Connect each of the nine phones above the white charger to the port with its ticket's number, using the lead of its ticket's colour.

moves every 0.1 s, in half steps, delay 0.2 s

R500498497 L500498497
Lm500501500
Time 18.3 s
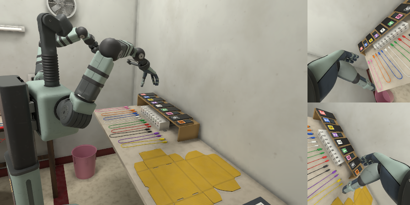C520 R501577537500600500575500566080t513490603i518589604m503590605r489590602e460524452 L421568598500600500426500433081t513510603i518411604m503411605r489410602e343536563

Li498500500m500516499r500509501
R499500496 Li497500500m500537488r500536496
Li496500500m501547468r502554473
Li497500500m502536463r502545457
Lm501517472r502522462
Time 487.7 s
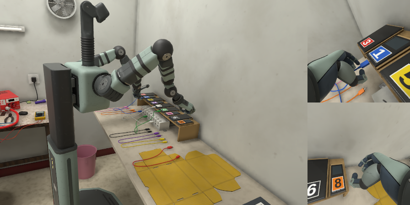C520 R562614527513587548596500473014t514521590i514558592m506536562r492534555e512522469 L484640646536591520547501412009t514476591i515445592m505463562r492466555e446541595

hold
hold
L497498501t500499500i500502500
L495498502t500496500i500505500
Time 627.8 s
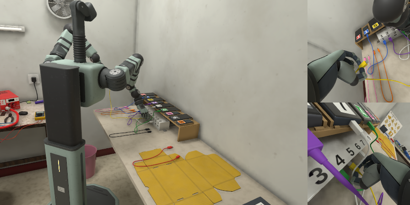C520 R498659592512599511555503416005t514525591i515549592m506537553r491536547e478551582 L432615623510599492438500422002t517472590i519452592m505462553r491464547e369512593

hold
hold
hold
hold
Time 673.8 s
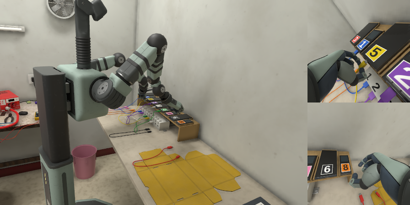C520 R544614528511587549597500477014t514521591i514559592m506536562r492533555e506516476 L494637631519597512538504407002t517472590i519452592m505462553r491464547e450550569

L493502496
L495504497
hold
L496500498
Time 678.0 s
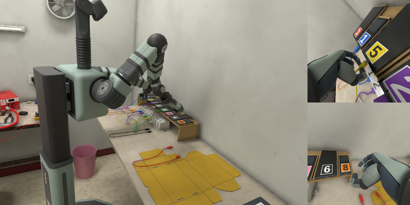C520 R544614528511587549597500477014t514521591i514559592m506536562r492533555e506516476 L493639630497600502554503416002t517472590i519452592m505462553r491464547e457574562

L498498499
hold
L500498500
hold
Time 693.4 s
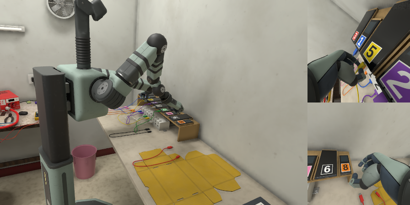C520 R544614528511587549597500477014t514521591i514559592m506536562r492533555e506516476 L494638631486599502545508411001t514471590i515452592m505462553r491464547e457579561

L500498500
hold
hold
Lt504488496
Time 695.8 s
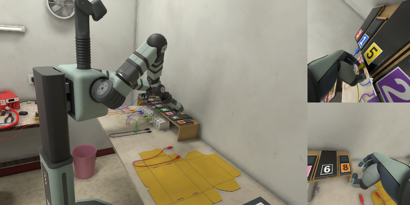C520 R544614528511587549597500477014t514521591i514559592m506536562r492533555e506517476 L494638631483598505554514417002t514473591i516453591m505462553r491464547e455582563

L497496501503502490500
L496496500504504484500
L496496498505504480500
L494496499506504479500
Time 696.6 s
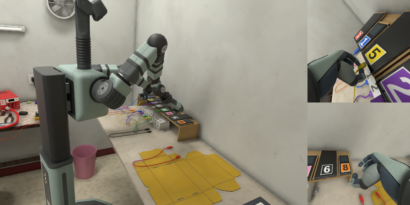C520 R544614528511587549597500477014t514521591i514559592m506536562r492533555e506517476 L494639631502599510553508415002t514472591i516453591m505462553r491464547e458565560

L498496499503500490500
hold
hold
hold
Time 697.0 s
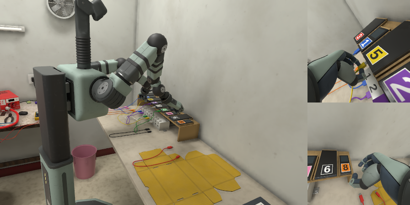C520 R544614528511587549597500477014t514521591i514559592m506536562r492533555e506516476 L494638631514598514552505415002t515472591i516453591m505462553r491464547e456557563

hold
L498496499t504485492i503513490
hold
hold
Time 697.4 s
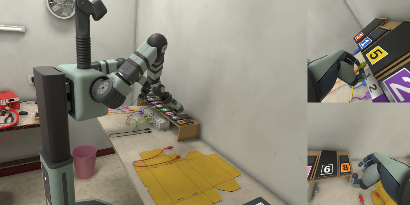C520 R544614528511587549597500477014t514521591i514559592m506536562r492533555e506516476 L494638631514598514552505415002t515472591i516453591m505462553r491464547e455557563

hold
hold
hold
L501496498499500502500
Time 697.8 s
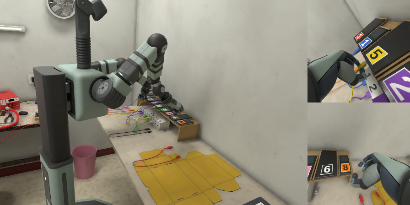C520 R544614528511587549597500477014t514521591i514559592m506536562r492533555e506516476 L494638631514598514552505415002t516472591i516453591m505462553r491464547e455557563

L502496496498500504500
L502496496498502504500
L502498496498502504500
L503498495498500504500
L502498496498500504500
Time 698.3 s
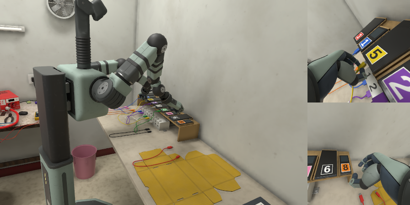C520 R544614528511587549597500477014t514521591i514559592m506536562r492533555e506516476 L494638631512598513552505415002t517472591i516453591m505462553r491464547e456558562

L501496498499508502500
L500496500499514502500
L499494502499516502500
L499496502499518502500
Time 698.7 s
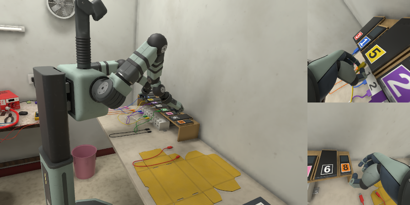C520 R544614528511587549597500477014t514521591i514559592m506536562r492533555e506516476 L495638630510599512550505413002t517472591i515453591m505462553r491464547e456558562

L501496503499518502500
L501498503497516501500
Lt501485492i503513492
L502496501500504500500
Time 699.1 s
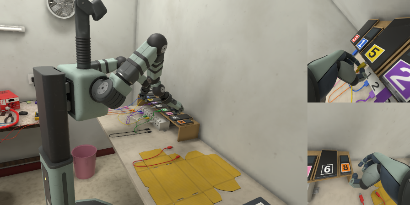C520 R544614528511587549597500477014t514521591i514559592m506536562r492533555e506516476 L494638631509599510539505408002t517472591i516453591m505462553r491464547e455554563

L502498501
hold
hold
hold
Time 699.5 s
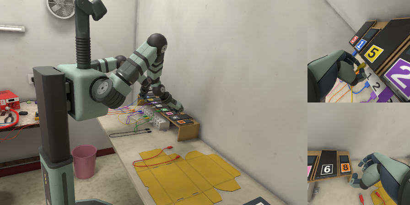C520 R544614528511587549597500477014t514521591i514559592m506536562r492533555e506516476 L495638631510599509535505406002t515472591i515453591m505462553r491464547e454553563

hold
L501500498502500501500
L501502498504498502500
L504502497
L503500499504498502500
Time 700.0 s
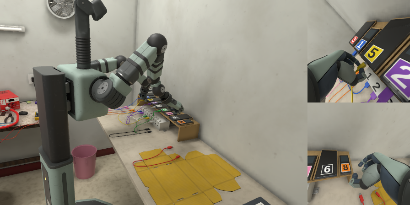C520 R544614528511587549597500477014t514521591i514559592m506536562r492533555e506516476 L494638631509599510535506406002t515472591i515453591m505462553r491464547e454554563

L503500499
L504500500500498500500
L504498500498500499500
hold
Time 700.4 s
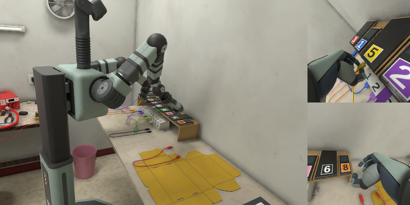C520 R544614528511587549597500477014t514521591i514559592m506536562r492533555e506516476 L495638631508599511537508407002t515472591i515453591m505462553r491464547e455556562

hold
hold
hold
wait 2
Lt504481489i504516488
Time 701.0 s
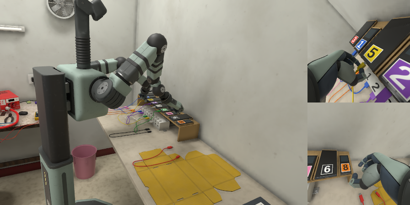C520 R544614528511587549597500477014t514521591i514559592m506536562r492533555e506516476 L495638631508599511537507407002t515472591i515453592m505462553r491464547e455556562

L503500499504500502500t504480488i504517487
L504500500505500503500
L504500500505500503500
L504498500499500497500
L506498501496500496500
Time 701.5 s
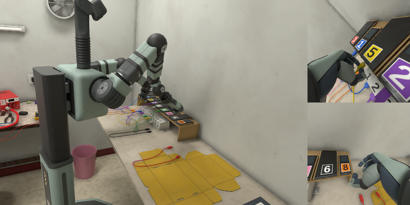C520 R544614528511587549597500477014t514521591i514559592m506536562r492533555e506516476 L495639631507599513537509407001t515471591i515453591m505462553r491464547e456557562

L505496503498502499500
L506496501504502502500
hold
L508498502498500499500
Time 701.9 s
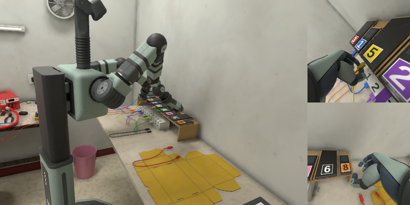C520 R544614528511587549597500477014t514521591i514559592m506536562r492533555e506516476 L495639632508599512537508407001t515471590i515453592m505462553r491464547e456557562

hold
hold
hold
hold
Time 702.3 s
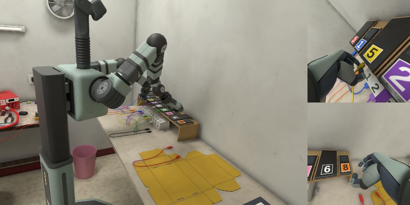C520 R544614528511587549597500477014t514521591i514559592m506536562r492533555e506516476 L495639632508599512537508407001t514471590i515452592m505462553r491464547e456557562

hold
hold
hold
hold
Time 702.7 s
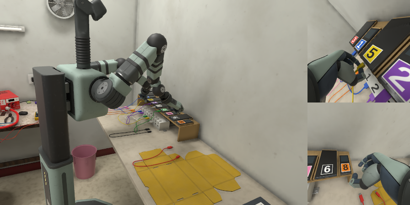C520 R544614528511587549597500477014t514521591i514559592m506536562r492533555e506517476 L495639632508599512537508407001t514471590i515452592m505462553r491464547e456557562

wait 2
L505498498502498501500
L506498496504496502500
L506498496505494503500
L506496496505494503500
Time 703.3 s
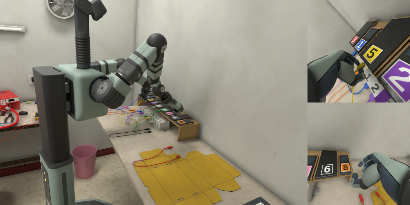C520 R544614528511587549597500477014t514521591i514559592m506536562r492533555e506516476 L495639632507599512538509408001t514471590i515452592m505462553r491464547e456558562

L506496496506494501500
L506498496504496500500
L507496499
L506496501498500499500
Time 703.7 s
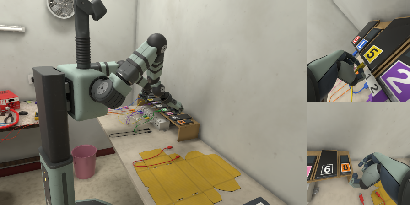C520 R544614528511587549597500477014t514521591i514559592m506536562r492533555e506516476 L495639631505599516542513410001t514471590i515452592m505462553r491464547e457561560

hold
hold
hold
hold
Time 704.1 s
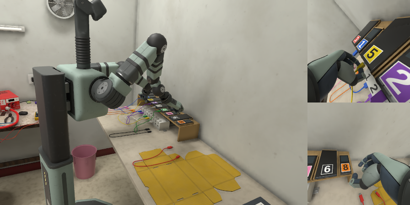C520 R544614528511587549597500477014t514521591i514559592m506536562r492533555e506516476 L495639631505599516543513411001t514471590i515452592m505462553r491464547e458562560

hold
hold
L508496502
hold
L511496501
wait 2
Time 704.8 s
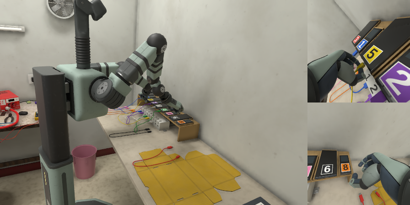C520 R544614528511587549597500477014t514521591i514559592m506536562r492533555e506516476 L495639632505599516543513411001t514471590i515452592m505462553r491464547e458562560

L505498498
L502498496
L499498497t505486493i503514490
Lt501495498i501505497
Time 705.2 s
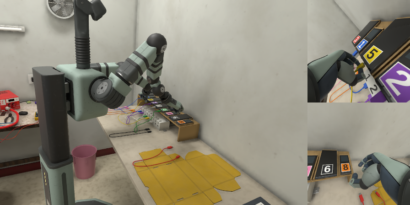C520 R544614528511587549597500477014t514521591i514559592m506536562r492533555e506517476 L495639632505599516543513411001t513471590i515452592m505462553r491464547e458562560

Lt499500500i499500500
Lt499501500i500499500
Lt500501500
Li500500499
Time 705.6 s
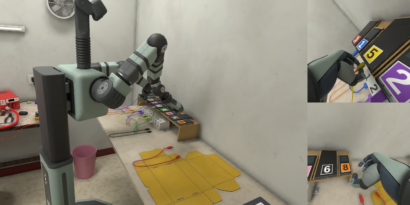C520 R544614528511587549597500477014t514521591i514559592m506536562r492533555e506516476 L495639631505599516543513411002t513471590i515451592m505462553r491464547e457561560

Lt501503500i500498499
Lt500505499i499497499
Lt500504500i500497500
Lt500501500m500500501r500500501
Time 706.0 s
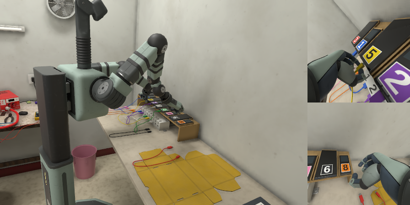C520 R544615528511587549597500477014t514521591i514559592m506536562r492533555e506516476 L496639631505599516543513410005t513473590i515449592m505462553r491464547e458561560

Li500498500m500501504r500501504
Lt501499500i500499500m500502506r501502505
L496498500501500498500m500501506r501502506
L490498497501500489500m500500505
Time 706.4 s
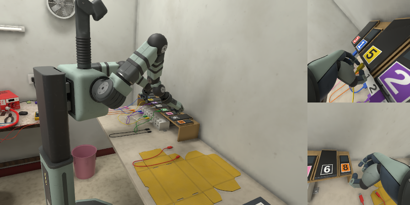C520 R544614528511587549597500477014t514521591i514559592m506536562r492533555e506516476 L496639631505599516543513410009t513476590i515446592m505462554r491464548e458561560

L487500496502500479500m500500504r500501503
L486500493504500475500
L486500493504500475500r500500501
L487500494504500475500r500500501
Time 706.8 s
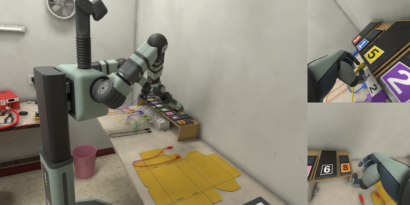C520 R544615528511587549597500477014t514521591i514559592m506536562r492533555e506516476 L495639631510598517543511411008t514475590i515446592m505463560r492466554e456556562

L487502494502500474500
L487502494502500474500
L487500496504500475500
L491500496503500486500
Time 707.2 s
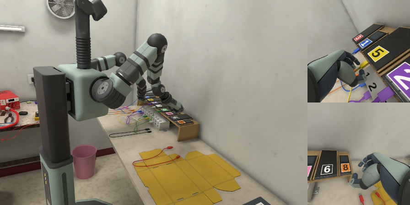C520 R544614528511587549597500477014t514521591i514559592m506536562r492533555e506516476 L493639630531593520545504411008t514476590i515446592m505464562r492466555e451548566

L496500498500500496500
hold
hold
hold
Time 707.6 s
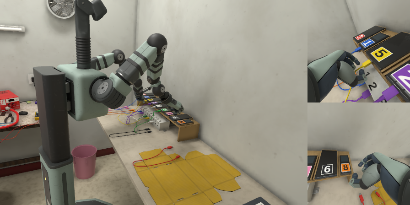C520 R544614528511587549597500477014t514521591i514559592m506536562r492533555e506516476 L492639630542588521545500411008t514476590i515446592m505464562r492466555e448545569

hold
hold
L499498497
L501498498
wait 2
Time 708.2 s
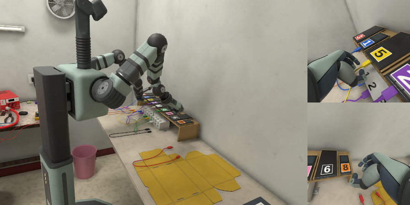C520 R544614528511587549597500477014t514521591i514559592m506536562r492533555e506516476 L492639629542588521545500411008t514476590i515446592m505464562r492466555e448545569

hold
Lt500497501i500504500
Lt500496500i500505500
Li500505500
Lt500497500i500504500
Li500503500
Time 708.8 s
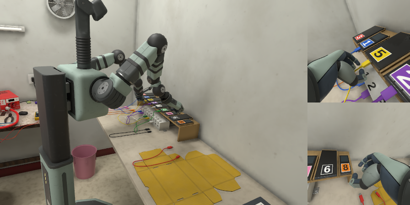C520 R544614528511587549597500477014t514521591i514559592m506536562r492533555e506516476 L492639630542588521545500411005t514473591i515448592m505464562r492466555e448546569

hold
hold
Lt501497498i501505497m500500499r500500499
Lt501500500i500501500m500499500r499500500
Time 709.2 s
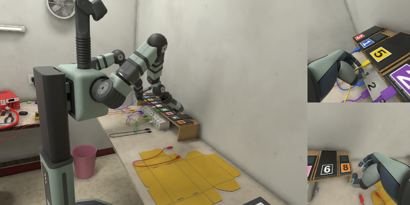C520 R544614528511587549597500477014t514521591i514559592m506536562r492533555e506516476 L492639630542588521545500411000t514471591i515452592m505464562r492466555e448546569

Li500501500r499500500
Lt501495498i501504498m500500499r500500499
Lt500499500i500499500m500500501r501500500
L499496497
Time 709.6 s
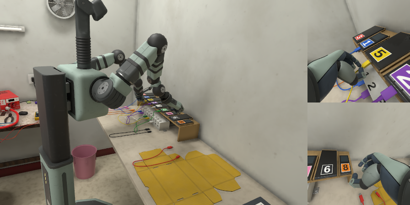C520 R544614528511587549597500477014t514521591i514559592m506536562r492533555e506516476 L492639630542588521545500411000t515470590i516454592m505463562r491466555e448546569

Lt499501501r500500501
L503496499500498500500
L506494501500494500500
L506496501500492500500
